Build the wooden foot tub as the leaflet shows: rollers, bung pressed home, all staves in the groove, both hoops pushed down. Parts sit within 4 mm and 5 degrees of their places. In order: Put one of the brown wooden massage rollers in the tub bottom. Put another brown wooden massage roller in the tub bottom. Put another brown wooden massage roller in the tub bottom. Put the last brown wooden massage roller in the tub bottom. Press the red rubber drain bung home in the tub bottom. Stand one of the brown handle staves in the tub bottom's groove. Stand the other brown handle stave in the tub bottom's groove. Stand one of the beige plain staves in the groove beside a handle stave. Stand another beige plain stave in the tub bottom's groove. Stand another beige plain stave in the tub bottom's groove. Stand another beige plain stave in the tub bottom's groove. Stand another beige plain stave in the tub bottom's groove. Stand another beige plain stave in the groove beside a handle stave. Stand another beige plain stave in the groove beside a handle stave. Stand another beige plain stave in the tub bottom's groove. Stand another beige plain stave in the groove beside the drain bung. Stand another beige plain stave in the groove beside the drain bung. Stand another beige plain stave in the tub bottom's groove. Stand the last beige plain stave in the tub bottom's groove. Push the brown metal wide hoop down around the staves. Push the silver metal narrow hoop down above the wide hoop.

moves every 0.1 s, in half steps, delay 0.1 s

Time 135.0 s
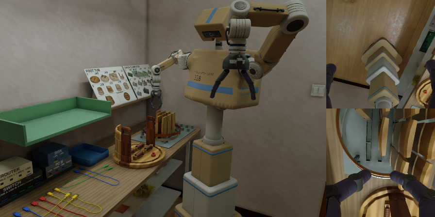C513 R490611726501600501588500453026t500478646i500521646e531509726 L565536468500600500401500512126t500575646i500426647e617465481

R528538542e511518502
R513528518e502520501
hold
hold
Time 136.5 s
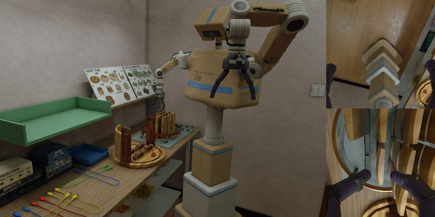C513 R495619733500600500587500451027t500478646i500521646e534512726 L565537468500600500401500512126t500575646i500426647e617465481

R502534501
R503530499
R503522499
R503510499
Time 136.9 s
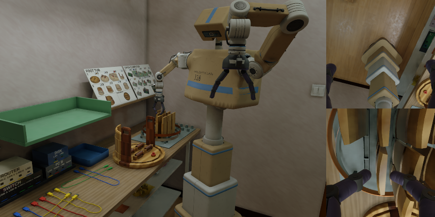C513 R494626733500600500587500451027t500478646i500521646e531515726 L565537468500600500401500512126t500575646i500426647e617465481

R503502499
hold
hold
Rt500505500i500496500
hold
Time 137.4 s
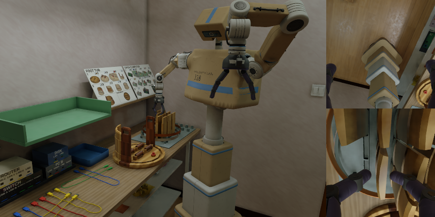C513 R494627733500600500587500451025t500479646i500521646e531516726 L565537468500600500401500512126t500575646i500426647e617465481

Rt500505500
Rt500505500i500496500
Rt500505500
Rt500505500i500496500
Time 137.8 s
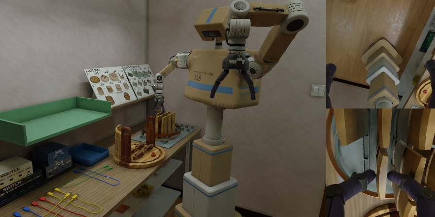C513 R494627733500600500587500451013t500486646i500516646e531516726 L565537468500600500401500512126t500575646i500426647e617465481

Rt500505500i500496500
Rt500506498i500491497
Rt500517491i500474487
Rt500527482i500460473
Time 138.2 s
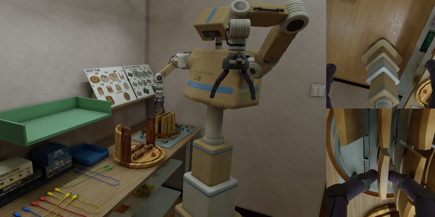C513 R495627733500600500587500451008t500489646i500514646e531516726 L565537468500600500401500512126t500575646i500426647e617465481

R501482498t500529480i500457469
R502456494t500529481i500456469
R496448476i500457470
R486464448e503492499
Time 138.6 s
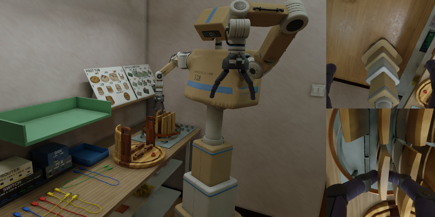C513 R494620732500600500587500451007t500491645i500514645e533512726 L565536468500600500401500512126t500575646i500426647e617465481

R470468424500502500500e485502497 Le500500500
R453452413e472498496
R441434407498504499500
R434426410498504499500
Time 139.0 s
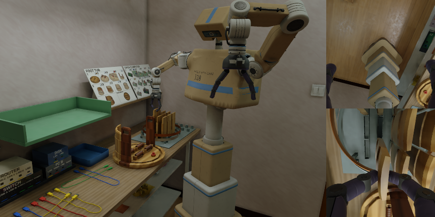C513 R485611715500600500587501450007t500491645i500514645e528511726 L565536468500600500401500512126t500575646i500426647e617465481

R426436408498506499500
R421466402499508497500
R416496394499508497500
R414516393498508499500
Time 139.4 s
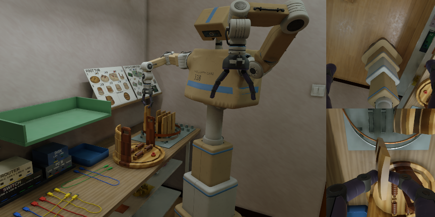C513 R470603697501600500584499446007t500491645i500514645e514511723 L565537468500600500401500512126t500575646i500426647e617465481

R416526394498510499500
R419532396498510499500
R422534400500510500500
R418534398499510502500
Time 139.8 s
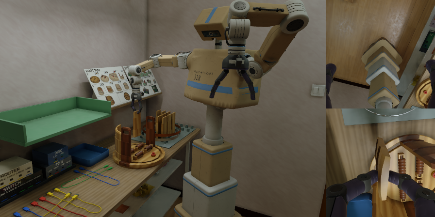C513 R450611673503600499580497440007t500491645i500514645e485518704 L565537468500600500401500512126t500575646i500426647e618465481

R426532405499508502500
R436528421499506502500
R456518446
R482506476
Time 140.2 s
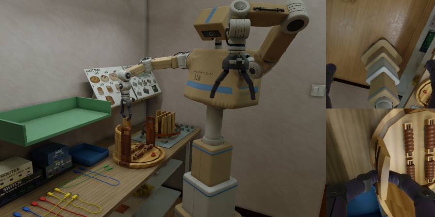C513 R437617657503600498577496436007t500491645i500514645e474523688 L565537468500600500401500512126t500575646i500426647e618465481

hold
hold
R502496501
hold
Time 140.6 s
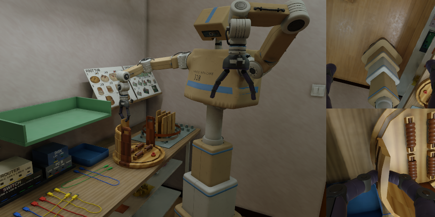C513 R435618655502600498577497436007t500491645i500514645e473524684 L565536468500600500401500512126t500575646i500426647e618465481

hold
R499496502500498500500
R497498505
R496502502500498500500
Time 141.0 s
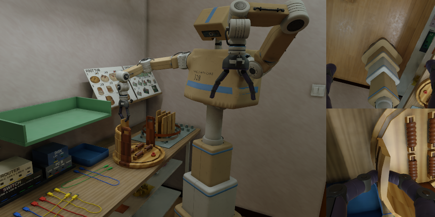C513 R435618655502600498577497437007t500491645i500514645e473524684 L565537468500600500401500512126t500575646i500426647e618465481

R497508498
R498512496
R502516497
R504520498
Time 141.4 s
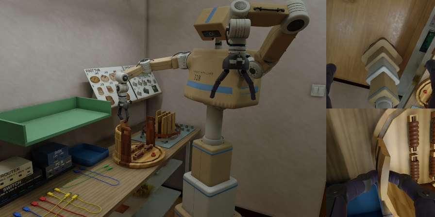C513 R433621655503600498578497437007t500491645i500514645e472525681 L565537468500600500401500512126t500575646i500426647e618465481

R503522499t500528483i500456469
R503518499
R501512498
hold
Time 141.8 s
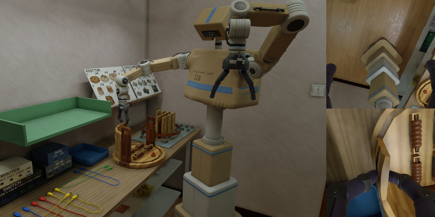C513 R433626655503600498578497437007t500491645i500514645e471528680 L565537468500600500401500512126t500575646i500426647e618465481

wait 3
Rt500522488i500465479
R504498500t500508497i500487495
Rt500499500i500501500
R503498499t500497500i500503500
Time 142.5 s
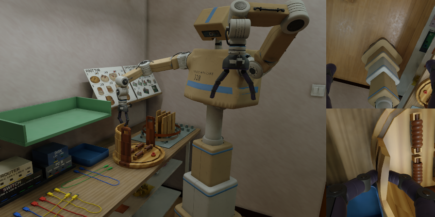C513 R433626655502600498578497437009t500489645i500515646e472528680 L565537468500600500401500512126t500575646i500426647e618465481

Rt500495500i500504500
Rt500491500i500506500
Rt500492500
Ri500502501
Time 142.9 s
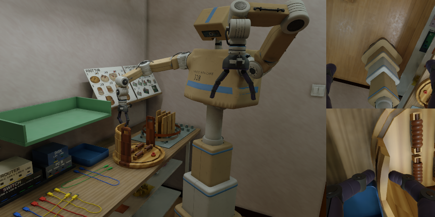C513 R433626655502600498578497437024t500480645i500521646e471528679 L565537468500600500401500512126t500575646i500426647e618465481

Rt500498501
hold
R503488502
R503462502e495476504
R506438506
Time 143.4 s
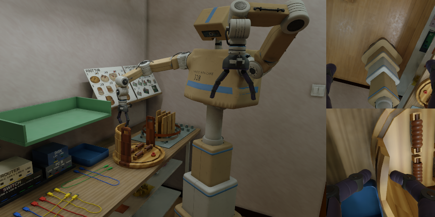C513 R433625655502600498578497437026t500478646i500521647e472526681 L565537468500600500401500512126t500575646i500426647e618465481

R519436519500498500500
R535446539502498501500
R558454566502496501500
R573458587502494501500
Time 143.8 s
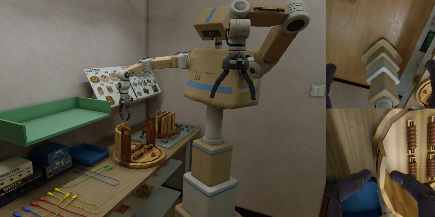C513 R438613660501600499579499438026t500478646i500521647e477519693 L565537468500600500401500512126t500575646i500426647e618465481

R583462601500494500500
R582468602500494500500
R578476607500494500500
R576484608500494500500e594484568
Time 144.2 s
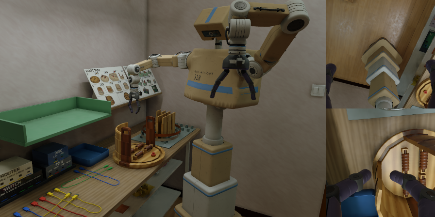C513 R454606681500600500581500442026t500478646i500521647e495514713 L565536468500600500401500512126t500575646i500426647e618465481

R574492614500496500500e599488561
R572496613499496502500e600486548
R570500614499494502500e593482536
R569502615500494500500e584486525
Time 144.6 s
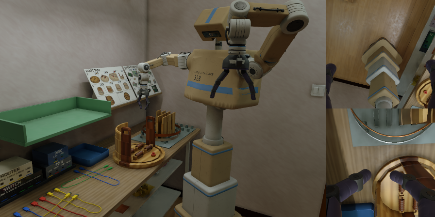C513 R469605704499600499583501445026t500478646i500521647e516511723 L565536468500600500401500512126t500575646i500426647e617465481

R565506618500494500500
R565510618
R559514616503496499500
R558516618503496499500
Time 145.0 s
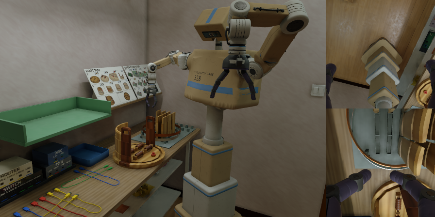C513 R482607729499600498585500448026t500478646i500521647e529508726 L565536468500600500401500512126t500575646i500426647e617465481

R552518612503496499500e511506502
R551522606503496499500
R535534575503496499500
R521542545
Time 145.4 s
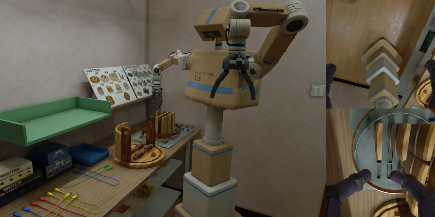C513 R492612752500600499587499450026t500478646i500521647e528511726 L565537468500600500401500512126t500575646i500426647e617465481

R508528517
hold
hold
hold
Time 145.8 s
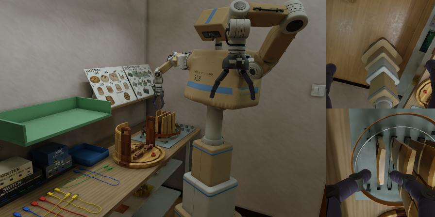C513 R493618756500600500587500451026t500478646i500521647e526513726 L565537468500600500401500512126t500575646i500426647e617466481

R503506499
R502516501
R499528502
R500534500
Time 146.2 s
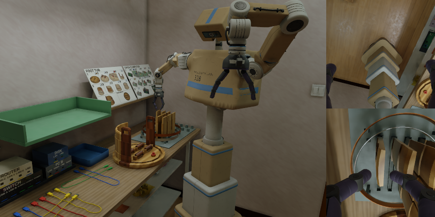C513 R494620756500600500587500451026t500478646i500521647e525516725 L565537468500600500401500512126t500575646i500426647e617465481

R503532499
R503522499
R504510498
hold
